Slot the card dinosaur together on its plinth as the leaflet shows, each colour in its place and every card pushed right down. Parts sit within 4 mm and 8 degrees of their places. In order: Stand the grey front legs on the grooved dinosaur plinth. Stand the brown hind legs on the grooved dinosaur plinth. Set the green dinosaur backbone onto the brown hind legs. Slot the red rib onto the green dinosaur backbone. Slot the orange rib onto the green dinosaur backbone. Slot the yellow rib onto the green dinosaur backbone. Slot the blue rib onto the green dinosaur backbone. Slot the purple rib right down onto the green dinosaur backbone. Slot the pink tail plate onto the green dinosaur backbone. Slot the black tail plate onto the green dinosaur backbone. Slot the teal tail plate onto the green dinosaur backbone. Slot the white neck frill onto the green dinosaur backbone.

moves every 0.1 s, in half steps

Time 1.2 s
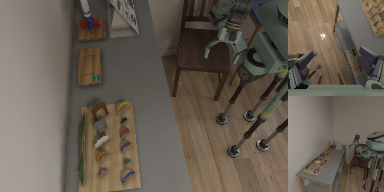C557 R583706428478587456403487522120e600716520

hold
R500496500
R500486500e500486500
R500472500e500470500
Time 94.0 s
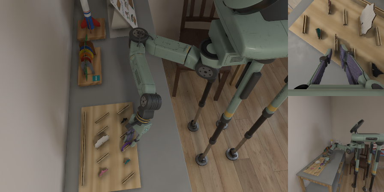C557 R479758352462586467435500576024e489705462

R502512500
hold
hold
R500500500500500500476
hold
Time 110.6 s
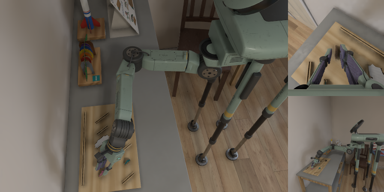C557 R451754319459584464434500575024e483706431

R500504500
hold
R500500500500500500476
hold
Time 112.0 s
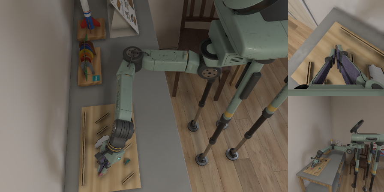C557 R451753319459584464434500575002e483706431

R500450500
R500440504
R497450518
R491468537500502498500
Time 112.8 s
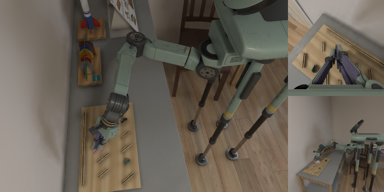C557 R446736340459585465435500576002e485698448

R478470602502504498500
R474468606502504498500
R476468604502504498500
R476470604502506498500e532500572
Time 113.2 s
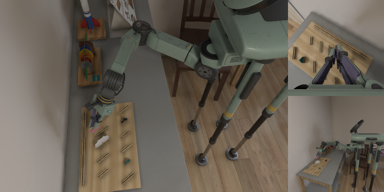C557 R441729363459585467438500578002e492697465

R476470604502506498500e533502568
R474468602502506498500e535498561
R472466605502506498500e537498559
R474466604502506498500e534498549
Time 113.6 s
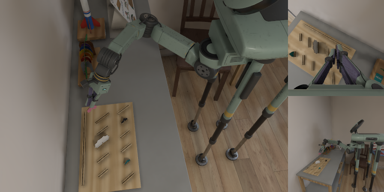C557 R436722385459586469441500581002e499697479

R474466602502508498500
R474464604502510498500
R474464602502512498500
R472462603502516498500
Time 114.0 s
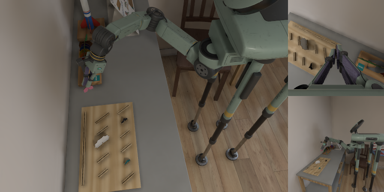C557 R431714407458587473448501585002e507696489

R472464599502522498500
R470466601502528500500
R472478603502530502500
R474492604500530502500
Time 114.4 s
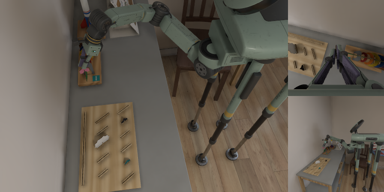C557 R425708429454587483466500594002e514692494

R477500610500526504500
R481504610500518504500
R481504610500514504500e532518530
R481504610498512502500e528522526
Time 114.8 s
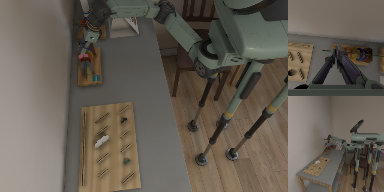C557 R421709453450586489478500598002e521694501

R481504610498510502500
R481502610500508502500
R481502610500508504500
R481502610500506504500
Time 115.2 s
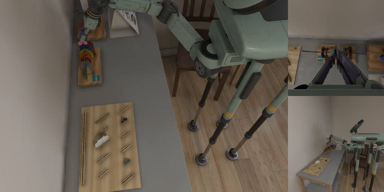C557 R417709477448585491484501599002e526697505

R482504608500506504500
R484504600
R486508579502504502500
R490510553
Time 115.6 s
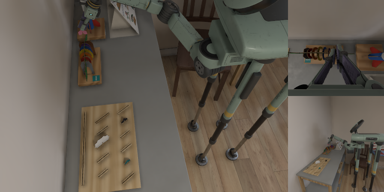C557 R414710496447584492486501599002e528698506

R496514526
R499516508
R500514500
R500510498
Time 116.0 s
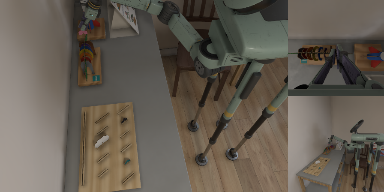C557 R413713498446584493487500599002e528700506

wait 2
R500500500
hold
R500502500
R500514500
R500528500
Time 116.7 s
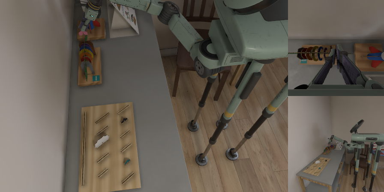C557 R413715498446584493487500599002e529701507

R500532500
R500526498
R500520500
R500516500
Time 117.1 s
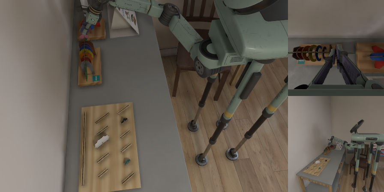C557 R413721498446584493487500599002e530704508

R500514500
R500514500
R500514500
R500512500
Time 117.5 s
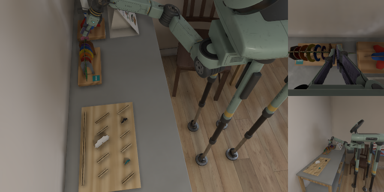C557 R413724498446584493487500599002e530706508

R500514500
R500516500
R500518500
R500516500
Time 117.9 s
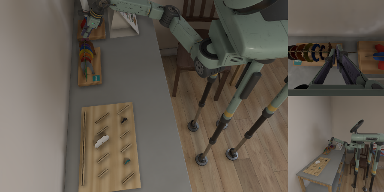C557 R413727498446584493487500599002e531708509

R500510500
hold
hold
hold
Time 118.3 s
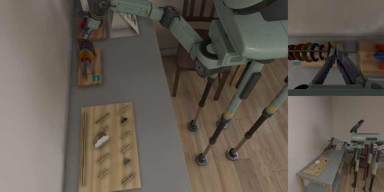C557 R413728498446584493487500599002e531708509

R500500500500500500510
R500500500500500500504
hold
hold
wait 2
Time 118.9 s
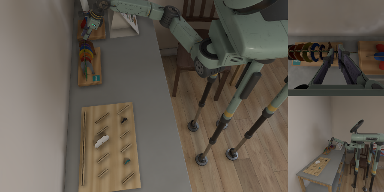C557 R413728498446584493487500599010e531708509

R500488500
R500472500
R500452500
R502442498500500500514
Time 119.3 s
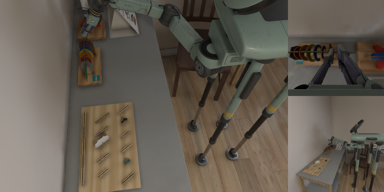C557 R413721498446584493487500599010e530705508

R511452485
R522472470500500498500e504492502
R536478447500500496500
R548476428500500496500
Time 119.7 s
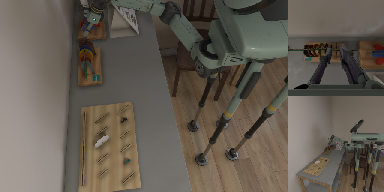C557 R418715491447585493487500599024e531702508

R555476415500498496500
R557478413500496494500
R557478413500496494500
R557478411500496494500
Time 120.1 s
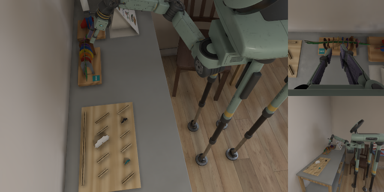C557 R431709471450586492485500599024e535698509

R557482407500492494500
R555486407500488494500
R551496404500482494500
R546510402500476494500
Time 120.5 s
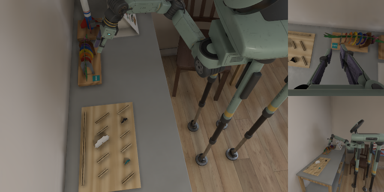C557 R442707451454588488475500597024e534694508

R541526404500474496500
R539538409500472500500
R537544409498474500500
R539544409496476500500e475530492
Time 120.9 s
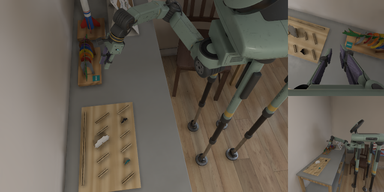C557 R451715431457588480457500590024e531697507

R541544408498480500500e473526490
R541542412498482502500e471520484
R543542410498484502500
R543540410496484500500
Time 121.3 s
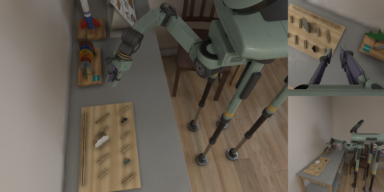C557 R459725411459587473446500584024e524701504

R543538410498486500500
R545538410498486502500
R545538414498488502500
R546538418498488500500
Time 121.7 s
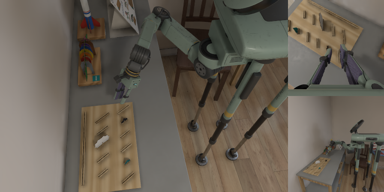C557 R469733392461587469438501579024e516702498

R533530437498492500500
R523526456498494500500
R512522479
R506520494
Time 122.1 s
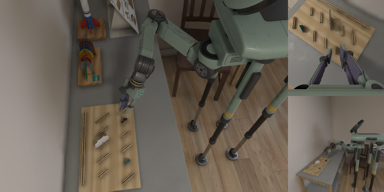C557 R473738385462586467436501577024e510702493

R500514500
R498508500
R500504500
hold
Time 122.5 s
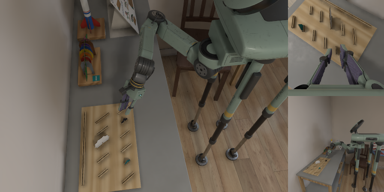C557 R473740384462586466436501576024e510703493

hold
hold
R500512500
R500526500
R500546500
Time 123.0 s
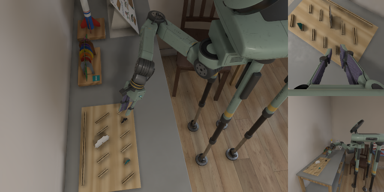C557 R473743384462586467436501576024e510705493

R500558500
R502560500
R502552500
R500536500
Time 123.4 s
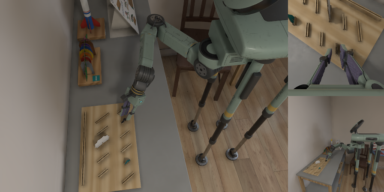C557 R473755384462586466436501576024e510711494

R500522502
R500510502
R500504500
hold
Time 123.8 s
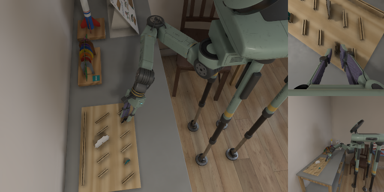C557 R473758385462586466436501576024e510712494

R500500500500500500476
hold
hold
hold
